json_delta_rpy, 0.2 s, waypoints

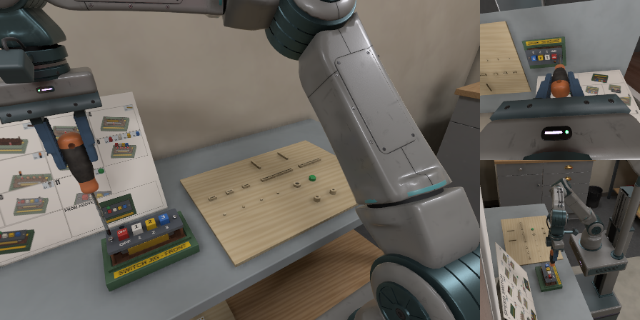R 435 337 1094, 2 0 -100, 0 100 0, 31. Camera 14 280 1270, 77 -41 -49, -49 -87 -4

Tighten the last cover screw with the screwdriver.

{"arm": {"position": {"x": -1.9, "y": -0.9, "z": -11.8}, "rotation": {"roll": 0.7, "pitch": -0.1, "yaw": -1.0}, "grip": 0.20}}
